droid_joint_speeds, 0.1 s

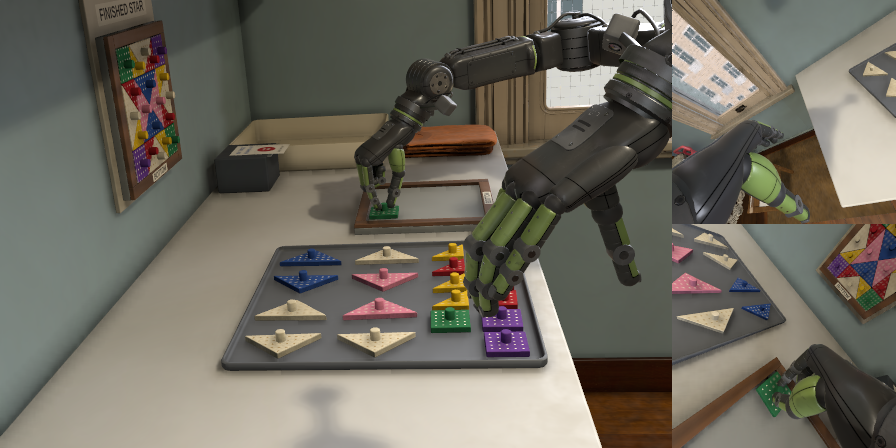R joints 77 78 -83 93 84 -48 5, 512 -431 803, -1 1 -100, 98 20 -1, 1, tips 15 35 125, 16 57 126, 6 44 65, -10 41 59, -22 41 53. L joints 69 59 -38 108 65 -96 35, 498 316 971, 0 0 -100, -100 0 0, 96, tips 15 12 123, 21 -106 124, 4 -106 125, -13 -107 122, -28 -104 102. Torso joints 288. Base. Camera 709 846 1223, -8 -94 -33, -99 11 -8

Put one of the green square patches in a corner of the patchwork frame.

[-0.01, -0.08, 0.00, -0.06, -0.03, 0.00, 0.03, 1.00, 0.000, 0.000, 0.000, 0.000, 0.000, 0.000, 0.000, 0.000, 0.000, 0.000, 0.000, 0.000, 0.000, 0.000, 0.000, 0.00, 0.00, 0.00, 0.00, 0.00, 0.00, 0.00, 0.00, 0.000, 0.000, 0.000, 0.000, 0.000, 0.000, 0.000, 0.000, 0.000, 0.000, 0.000, 0.000, 0.000, 0.000, 0.000, 0.000, 0.000, 0.000, 0.00]
